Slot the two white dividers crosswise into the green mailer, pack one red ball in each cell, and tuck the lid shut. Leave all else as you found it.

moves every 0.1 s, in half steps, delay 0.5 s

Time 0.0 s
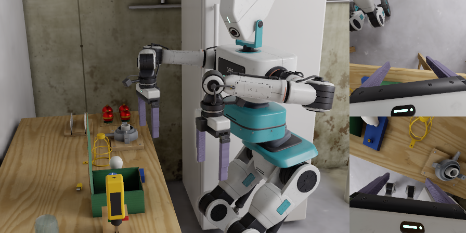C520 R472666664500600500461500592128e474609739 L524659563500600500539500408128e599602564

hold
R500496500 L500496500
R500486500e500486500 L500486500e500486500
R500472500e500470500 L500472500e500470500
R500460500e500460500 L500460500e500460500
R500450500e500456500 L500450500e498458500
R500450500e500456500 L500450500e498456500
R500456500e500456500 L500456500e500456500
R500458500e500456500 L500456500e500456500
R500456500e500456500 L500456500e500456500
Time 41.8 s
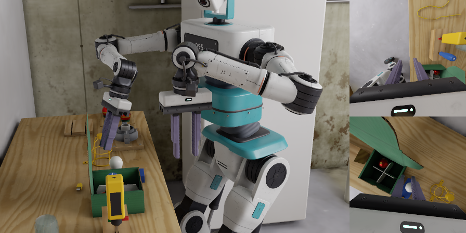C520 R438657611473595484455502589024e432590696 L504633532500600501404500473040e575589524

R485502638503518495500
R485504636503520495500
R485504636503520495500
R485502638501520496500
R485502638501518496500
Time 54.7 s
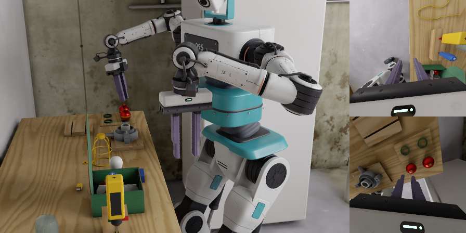C520 R440665760519598492536501593024e497578781 L504633532500600500404500473040e575589524

R500514500500502500500
R500530500
R500540500
R500542500
R500530500
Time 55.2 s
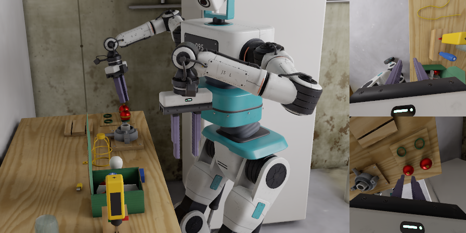C520 R440667761520598492536500593024e497578781 L504633532500600500404500473040e575589524

R500514500500500502485
hold
hold
hold
hold
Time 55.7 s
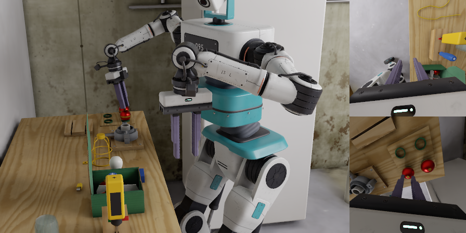C520 R440676761520598492537500593024e493579780 L504633532500600500404500473040e575589524

hold
hold
R500484500
R500464500
R500434500e521498503
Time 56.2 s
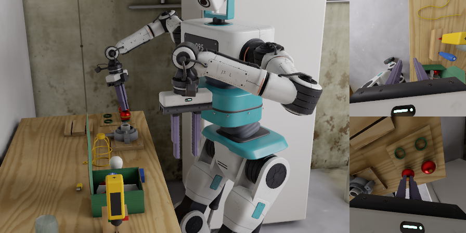C520 R440677761519598492537500593010e494579780 L504633532500600500404500473040e575589524

R500408498e523498503
R502404486e516498502
R504414471500502498500
R506432446500504498500
R508454424500506498500
R510476397500508498500
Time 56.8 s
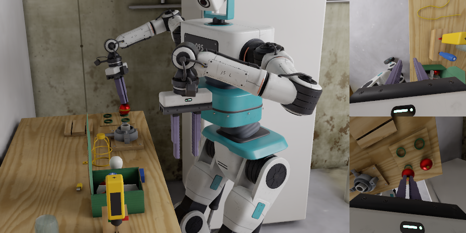C520 R440663761519598492537500593010e498578781 L504633532500600500404500473040e575590524

R510490381500508500500
R513498373498508500500e450514492
R514500368498510498500e433520486
R512500369498510498500e420520478
R512500369498510500500
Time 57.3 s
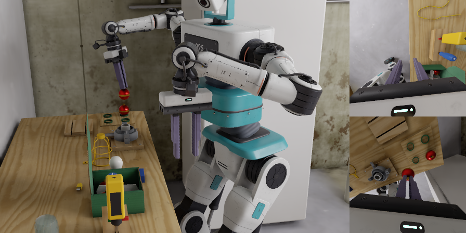C520 R442647743519598492541499591010e497577781 L504633532500600500404500473040e575590524

R512500369498510500500
R512500369498510500500
R512502369498510500500
R512502369498510498500
R512500369498512500500e404522402
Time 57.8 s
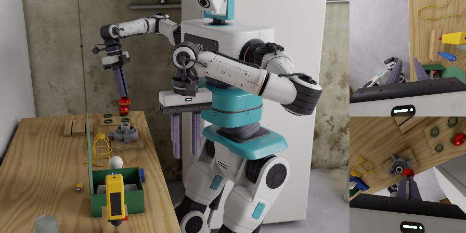C520 R446646708518598491548499588010e477582775 L504633532500600500404500473040e575590524

R512500371498512500500e414514390
R512500371498510500500
R512500369498510500500
R510500369498510500500
R510500369498510500500
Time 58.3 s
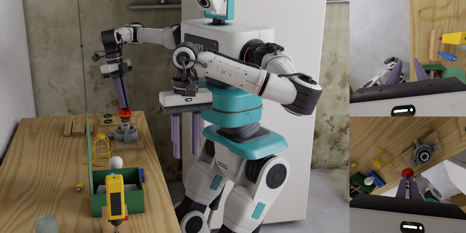C520 R450646671517598489556499583010e449589753 L504633532500600500404500473040e575590524

R510500369498510500500
R510500369498510500500
R510500369498510500500
R510500369498510502500
R510500369498510502500
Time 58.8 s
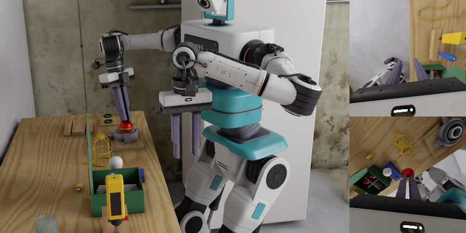C520 R454646635516598488564499577010e433593717 L504633532500600500404500473040e575590524

R508502371496512501500
R509506375496512501500
R506514382498510502500
R505532402498510502500
R501546427498510500500
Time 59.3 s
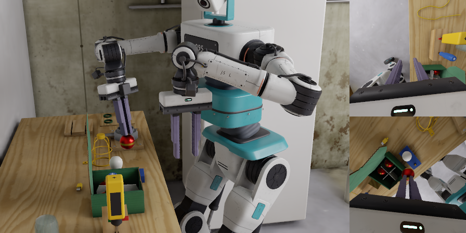C520 R459646599515598487570499571010e436592681 L504633532500600500404500473040e575590524

R497542456
R497528478496504503500
R495512491
R496504499
hold
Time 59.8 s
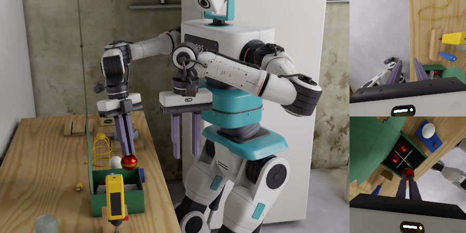C520 R462652570514598485577498564010e450592655 L504633532500600500404500473040e575590524

hold
R498516500
R500534500
R500556500
R500572500
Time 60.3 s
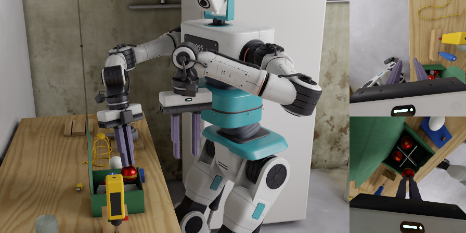C520 R462656568513598484578500563010e451594654 L504633532500600500404500473040e575590524

R500574502
R500564500
R500542500
R500522500500500500514
R500508500
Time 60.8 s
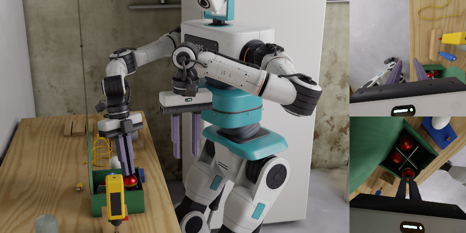C520 R462668568513598484578500563010e452599654 L504633532500600500404500473040e575590524

hold
hold
hold
hold
hold
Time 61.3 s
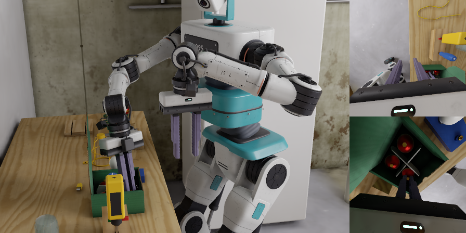C520 R462678568513598484578500563010e454604653 L504633532500600500404500473040e575590524

hold
R500476500
R498450502
R498430514500504500500
R497424533502506500500
R493436558504510499500
R492456580504516497500
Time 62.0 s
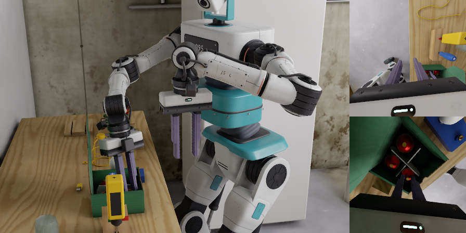C520 R462676568513598484578500563024e454604654 L504633532500600500404500473040e575590524

R490478605506522497500
R487492625506526497500
R486500634506526497500
R487502636508526497500
R487502636508528497500
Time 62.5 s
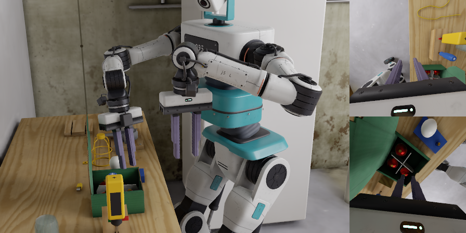C520 R460659580512598484583499556024e443596665 L504633532500600501404500473040e575590524

R485502638508528497500
R485504638510526496500
R487504638510526498500
R487502638508528499500
R487502638508528497500e543478635
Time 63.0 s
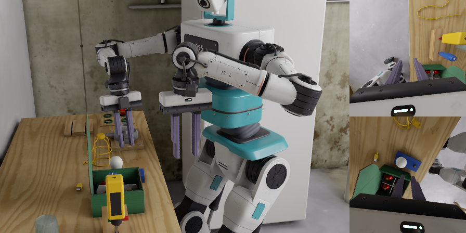C520 R456658616509599485594496533024e433596698 L504633532500600501404500473040e575590524

R487502638508528497500
R487502636506528497500
R487502636506526499500
R487502638508526499500
R485502636508528499500
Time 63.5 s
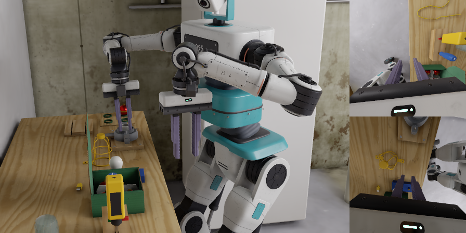C520 R452658653507599489600494507024e438593736 L504633532500600501404500473040e575590524

R485502636506528499500
R487500636504526501500
R487500636506526501500
R487500636506528499500
R485500636506528501500e598478521
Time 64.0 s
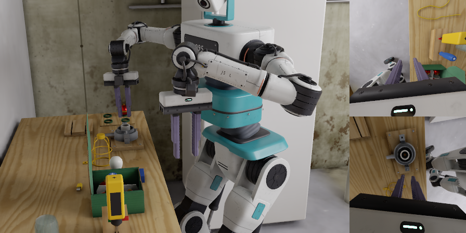C520 R447658691505600492598493480024e465586768 L504633532500600501404500473040e575590524

R485500636506528501500e581486512
R487500636504528501500e565488504
R487502636504528501500e555490502
R486502634506526501500e538492500
R485508626506526501500e518496499
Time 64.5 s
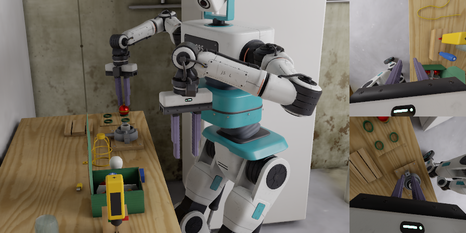C520 R443658728503600495589495455024e497578781 L504633532500600501404500473040e575590524

R487518615506528501500e508504501
R490534591506526501500
R492544564504522501500
R493534533504514501500
R496514513
